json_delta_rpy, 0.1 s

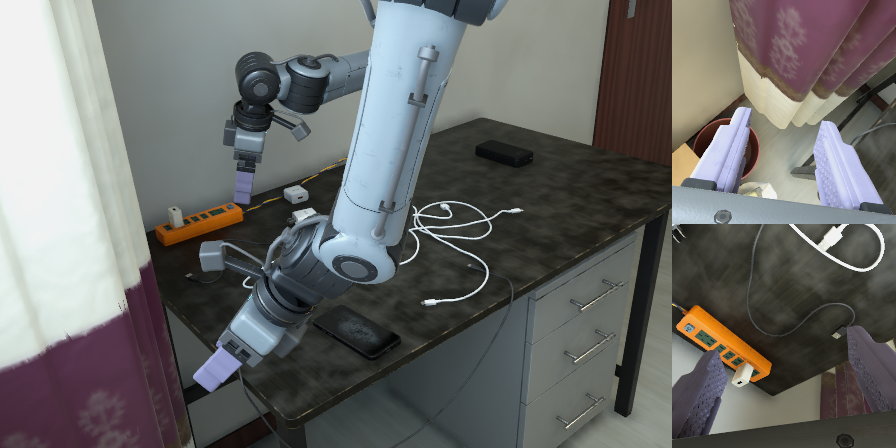R 455 -35 929, 29 -14 -95, -22 95 -21, 94. L 316 442 906, 67 -4 -74, -6 -100 0, 50. Base. Camera 19 992 1380, 23 -86 -45, -97 -22 -7

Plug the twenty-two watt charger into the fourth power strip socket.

{"right": {"position": {"x": 4.3, "y": -10.9, "z": -10.4}, "rotation": {"roll": -7.6, "pitch": 0.2, "yaw": 10.7}}}
